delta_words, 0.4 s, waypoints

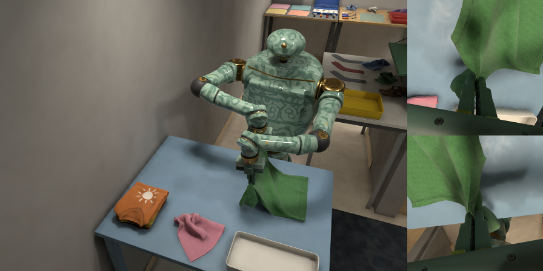R 261 911 1109, 18 98 8, -92 14 36, 3. L 189 914 894, 13 99 -4, 93 -14 -35, 4. Base. Camera 1072, -1 60 80, 100 2 0

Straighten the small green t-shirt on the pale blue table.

R left 4 down 5 away 3 tipright 1 close 3 L left 5 down 5 away 1 tipnear 1 open 2 B500500500
